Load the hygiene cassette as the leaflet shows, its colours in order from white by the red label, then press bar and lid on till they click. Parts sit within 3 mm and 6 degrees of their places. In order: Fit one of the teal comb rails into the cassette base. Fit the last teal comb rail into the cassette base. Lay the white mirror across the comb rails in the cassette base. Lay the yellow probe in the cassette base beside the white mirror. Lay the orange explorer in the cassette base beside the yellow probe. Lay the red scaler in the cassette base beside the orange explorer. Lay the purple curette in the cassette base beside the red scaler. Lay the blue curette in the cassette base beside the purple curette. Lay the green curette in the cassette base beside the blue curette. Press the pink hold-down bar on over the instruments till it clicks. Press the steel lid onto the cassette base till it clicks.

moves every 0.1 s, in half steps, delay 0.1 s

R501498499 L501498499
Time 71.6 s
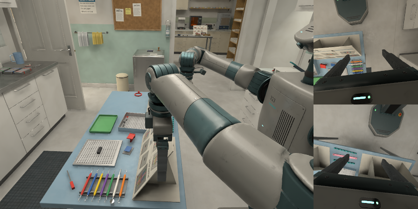C529 R540626465500600500503500400128e570570543 L508611354500600500503500400128e549556281

R501494499 L504496499
R501486499e497490497 L504486499e497490503
R503474500e497476497 L503474500e497478503
R504460499e499462499 L501460499e497462503
R504448499e497452497 L501448499e497454503
R503436497e497446497 L504436499e499446504
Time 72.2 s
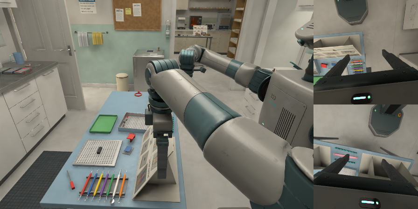C529 R539622465500600500503500400128e570567543 L507607354500600500503500400128e549552281

R501436499e496446496 L504436499e499448504
R501444499e497450497 L503444500e497452503
R501448499e496452499 L501448499e497452503
R501448499e496450499 L501448499e497450503
R504444499e497448497 L501446499e497448503
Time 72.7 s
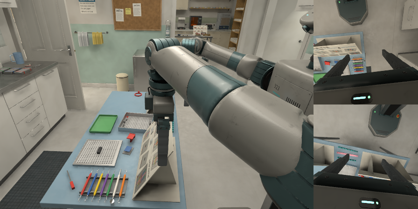C529 R539609465500600500503500400128e570553543 L508594354500600500503500400128e549539281

R504442499e497448497 L504444499e497448503
R504442499e497446497 L504444499e497448503
R501442499e497446497 L504442499e497448503
R501448499e497448497 L501446499e497450503
R501448499e497450497 L501448499e497452503
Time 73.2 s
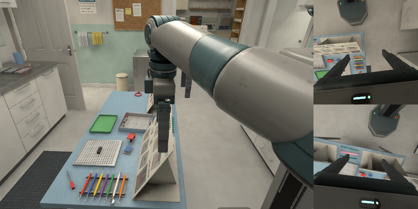C529 R539597465500600500503500400128e570542543 L508583354500600500503500400128e549527281

R503448497e497452497 L501448499e497452503
R504448499e497452497 L503450500e497452503
R504448499e496452499 L504448499e497452503
R503448500e496450499 L504448499e497450503
R501446499e496448499 L503446497e497450503
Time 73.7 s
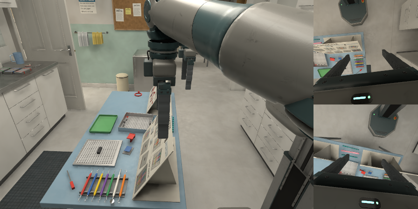C529 R540587465500600500503500400128e570531543 L508572354500600500503500400128e549517281

R501450499e497450497 L501450499e497452503
R503458497e496456499 L501460499e496458501
R504472499e497468500 L503472500e496472501
Le497484500
R503494500 L504494499
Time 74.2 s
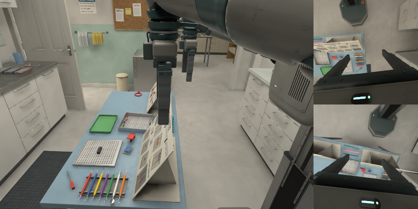C529 R540578465500600500503500400128e570523543 L507564354500600500503500400128e549509281

L503496497
hold
hold
hold
B502499495
B507495486
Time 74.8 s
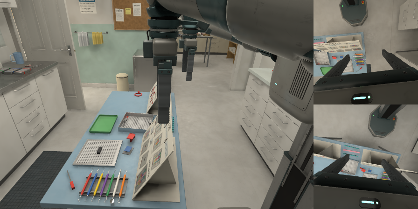C529 R540578465500600500503500400128e570522544 L507563354500600500503500400128e549508281

B514491474
B520487463
B525484452
B529480443
B533477435
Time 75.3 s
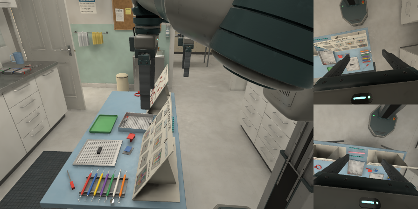C529 R539578485500600500490500401128e582523562 L493564379500600500490500401128e521508306

B536475429
B538473424
B538472422
B539472421
B538473422
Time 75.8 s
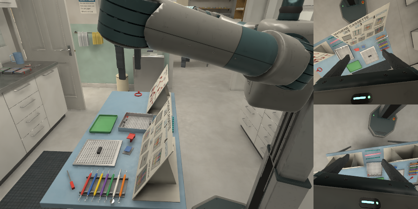C529 R548578527500600500463500407128e611522590 L475564438500600500463500407128e481508360

B537474426
B534475431
B531478438
B527482446
B522485456
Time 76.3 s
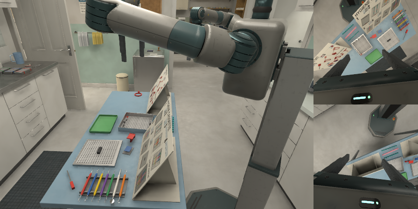C529 R567578564500600499440500420128e642522607 L474564496500600499441499420128e460508416

B517489467
B511493479
B505497490
hold
hold
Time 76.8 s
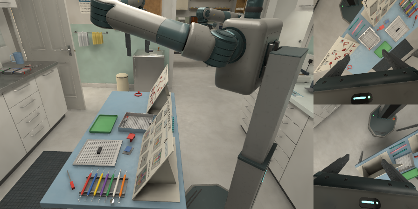C529 R576578574500600500434500425128e651522610 L476563515500600499434499425128e457508433

hold
hold
hold
L514518497500506500481
L531540489500512500462
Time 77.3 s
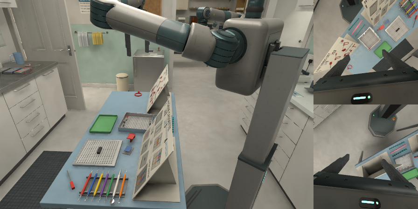C529 R576578574500600500434500425128e651522610 L476564515500600500434500425126e457508433

L552568481500520500500
L566588479500526500481
L575602478500530500500
L579608480501532499482e492556514
L579608480501532499500e494556520
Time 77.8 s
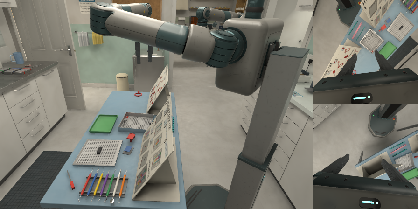C529 R576578574500600500434500425128e651522610 L488580512499600499422499437057e455518434

L581608478501532499481e497558525
L581608478500532500500e499562533
L581608478500532500488e503566540
L579608477500532500500e506568542
L579608477501532499500e507574541
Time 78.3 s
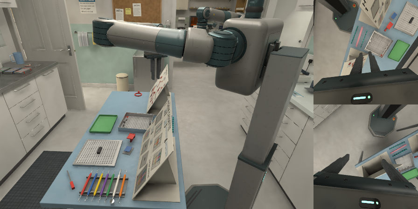C529 R576578574500600500434500425128e651522610 L504603508499600500410499457022e455530441

L578608478501532499500e511574542
L573608480500530497500
L568606483501530499500
L562606483500528500500
L554604483500528500500
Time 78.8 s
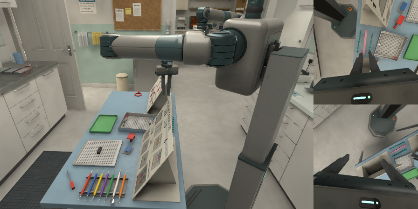C529 R576578574500600500434500425128e651522610 L520626505500600500402500478022e458547451

L545602486500528500500
L537600489501526499500
L530600490501524499500
L524596490501524499500
L517592491501522501500
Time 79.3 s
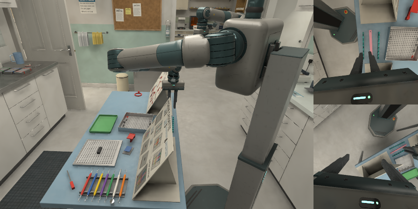C529 R576578574500600500434500425128e651522610 L528646503500600500400500496022e461559454

L513586493501518501500
L507578496501512501500
L504558496500508500500
L501538499
L500520497
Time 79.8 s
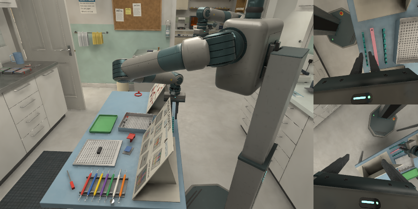C529 R576578574500600500434500425128e651522610 L530665502500600499400500508022e465572456

L500510497
hold
L500500497
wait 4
L500498494
hold
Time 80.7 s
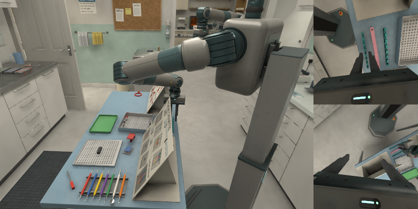C529 R576578574500600500434500425128e651523610 L530667502500600499400500509022e466572455

hold
hold
hold
L503514494
L503528492
L503536492501502499500
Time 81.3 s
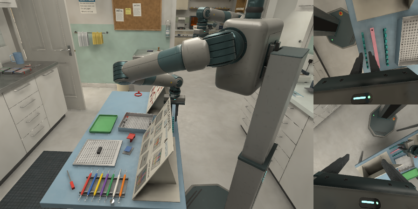C529 R576578574500600500434500425128e651523610 L530668502500600499400500509022e466574455

L501534493
L500526497
L500516497
hold
hold
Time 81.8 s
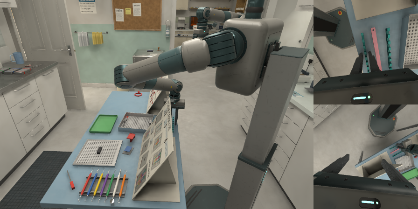C529 R576578574500600500434500425128e651523610 L531674501500600500400500510022e467577454

hold
L500498497500500500478
hold
hold
hold
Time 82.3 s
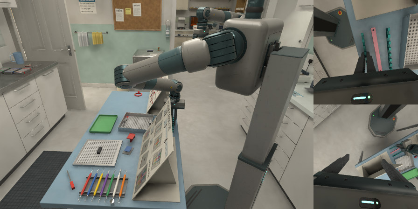C529 R576578574500600500434500425128e651523610 L531674501500600500400500510007e467577454

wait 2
L500476497
L503450497501498501500
L510420501501492501500
L523406506500486500500e493450527
L548404517500474500500
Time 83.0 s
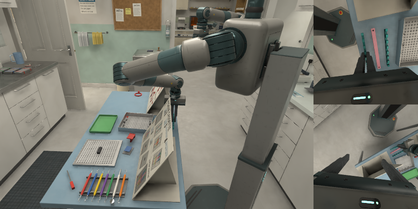C529 R576578574500600500434500425128e651523610 L531666502500600501400500507007e466574454

L574412525499462499500
L595424535499454499500
L596436536500450500500
L548440517500450500500
L483442492500450500500
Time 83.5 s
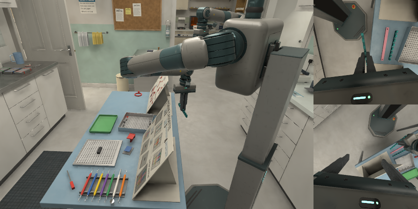C529 R576578574500600500434500425128e651523610 L548648509500600500403500474007e473570471

L422452468500450500500
L390464455500450500500
L378478452500450500500
L375484455500452500500
L374490465500452500500
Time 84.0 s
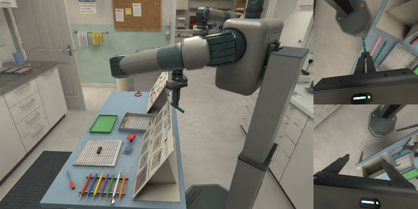C529 R575578574500600500434500425128e651522610 L530641502500600500417500444007e463565455

L371496474500450500500
L370506486500450500500
L368516496499450501500
L373528512499450501500
L377536527501450501500
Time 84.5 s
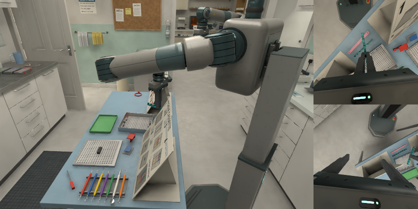C529 R576578574500600500434500425128e651523610 L501642499501600499445500417007e455561428

L383546541501450501500
L391552550501452501500e506518508
L401560551500452503500e510524524
L415566548501456504500e513530530
L434572538503464503500
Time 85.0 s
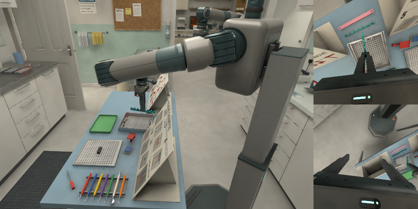C529 R576578574500600500434500425128e651522610 L479652507501600499474499403007e455564428

L455572526503474503500
L475556514501484501500
L492538506
L499520501
L503512500
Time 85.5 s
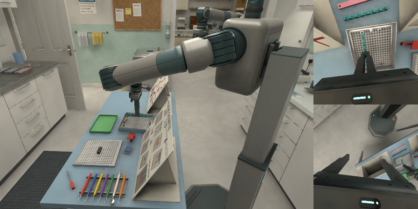C529 R576578574500600500434500425128e651522610 L471665512500600500490500401007e458571432

hold
hold
hold
hold
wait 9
L504508496501498507500
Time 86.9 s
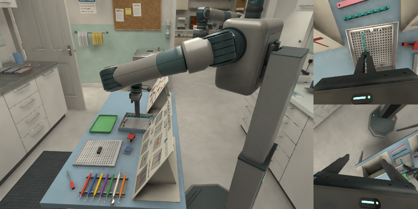C529 R576578574500600500434500425128e651522610 L472666512500600500490500401007e458572432

L507518493501496513500
L507524493
L503522494501498507500
L501516499
L500510500
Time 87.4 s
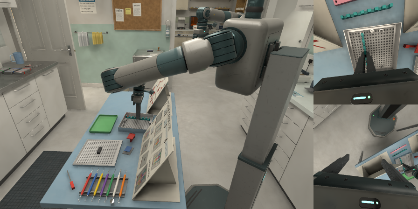C529 R576578574500600500434500425128e651522610 L472670511494600500491500400007e459574432

L500504503
L503504503
L504504501501498499500
L508506500500498497500
L507504499500500494500
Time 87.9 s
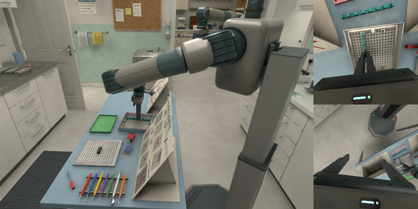C529 R576578574500600500434500425128e651522610 L473671512495600500492500400007e460575433

L506504500501500493500
L506504500500502494500
L504502501501502496500
L504502501500504497500
L504502501500506497500
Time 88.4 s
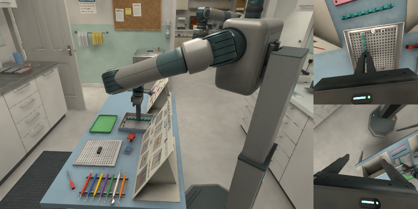C529 R576578574500600500434500425128e651522610 L473672512498600500490500400007e460575433

L504502501500506497500
L504504501
L503506500500502497500
L503506500
L503504500501500499500
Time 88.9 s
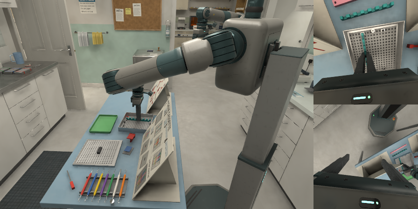C529 R575578574500600500434500425128e651522610 L473673513499600500488500401007e460575434

hold
hold
L503500500500500500513
hold
hold
L500498497
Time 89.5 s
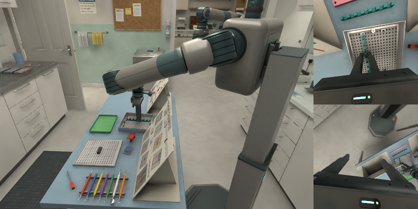C529 R576578574500600500434500425128e651522610 L473674513500600500488500401020e460576434

hold
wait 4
L500498497
hold
hold
L500476497
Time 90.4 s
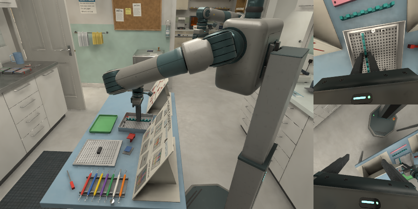C529 R576578574500600500434500425128e651522610 L473674513500600500488500401020e460576434

L501454499501502499500
L504436499501506499500
L511434494500512500505
L516442493500524500500
L521454490500536500500
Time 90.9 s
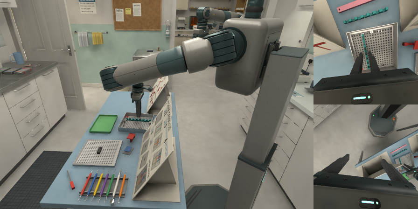C529 R576578574500600500434500425128e651522610 L474664513500600500484500401025e458571432

L528468489500544500500
L534474489500546500500
L538480487499546499500
L538484487499546499500
L540488486500548500500
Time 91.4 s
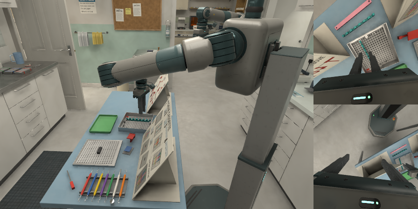C529 R576578574500600500434500425128e651522610 L481657510500600500451500413025e457566432

L540490486500548500500
L541492484500548500500
L541494484500546500500
L542498486500546500500e500490514
L541498487500546500497
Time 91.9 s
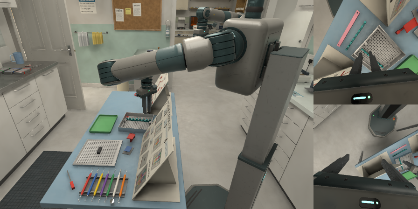C529 R576578574500600500434500425128e651522610 L489656508500600500427500432025e457565432

L541500487500546500500
L542500486500548500500
L541502484500548500500
L541504484500548500500
L540506486500546500500
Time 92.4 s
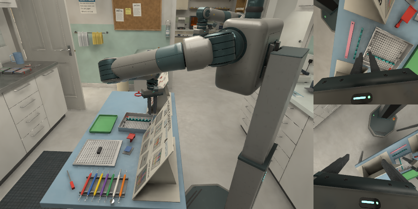C529 R576578574500600500434500425128e651522610 L498657505500600501407500464022e457564435

L540510486500546500500
L538514487500546500500
L537518486499546499500
L531528489500538500500
L524534490500528500500
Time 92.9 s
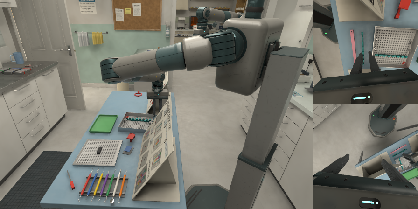C529 R576578574500600500434500425128e651522610 L505660503500600500400500497022e458565438

L516534493
L507528496
L503518497
hold
L500504497
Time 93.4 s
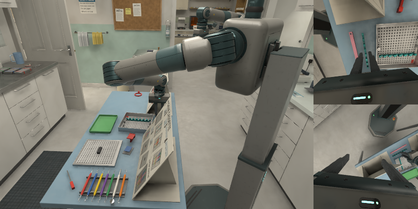C529 R576578574500600500434500425128e651522610 L507666503500600500400500503022e459568439

hold
hold
hold
L501516499
L503534500
L503544500
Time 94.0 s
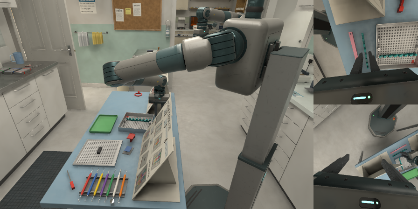C529 R576578574500600500434500425128e651522610 L507667503500600500400500503022e460570440

L503542500
L501530499
L500518497
hold
hold
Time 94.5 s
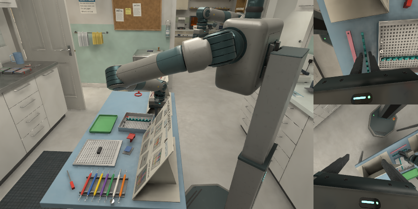C529 R576578574500600500434500425128e651522610 L508674503500600500400500503022e461574440

L501500499
L501500499500500500478
hold
hold
hold
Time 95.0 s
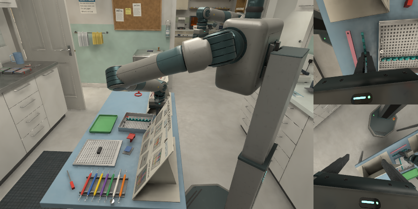C529 R576578574500600500434500425128e651522610 L508675503500600500400500503007e461574440

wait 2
L500476497
L500454497
L497432497500498500500
L491428494500492500500
L484436493500480500500
L477450492500466500500
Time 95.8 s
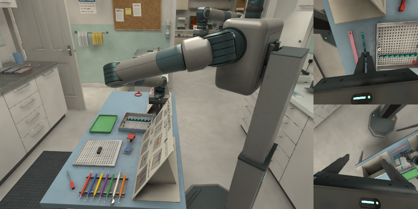C529 R576578574500600500434500425128e651522610 L507666503500600500400500502007e459569439

L472464492499456499500
L465472490500452500500
L462478490500452500500
L459484487500452500500
L458488489500454500500
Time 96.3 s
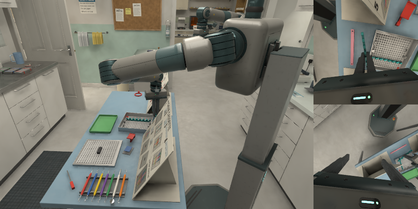C529 R576578574500600500434500425128e651522610 L500658501500600500405500469007e456565432

L456490487500452500500
L456492487500452500500
L456494487500452500500
L456498487500454500500
L456498487500454500500
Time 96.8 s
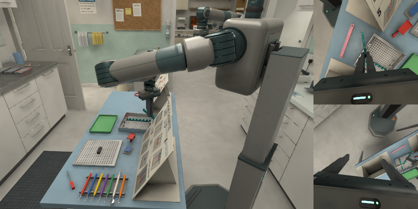C529 R576578574500600500434500425128e651522610 L491656499500600500421500439007e455565425

L456500487500452500500e497496477
L456500487501452501500
L458502489501452501500
L458504489500452500500
L458508489500452500500
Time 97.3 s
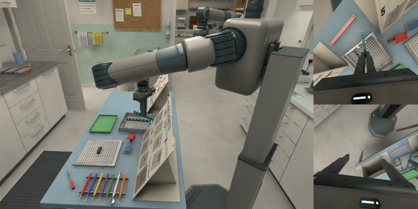C529 R576578574500600500434500425128e651522610 L481657497500600500447500415007e455564419

L458510489500452500500
L460514489501452501500
L462520490501454501500
L469530492500462500500
L476536493500472500500
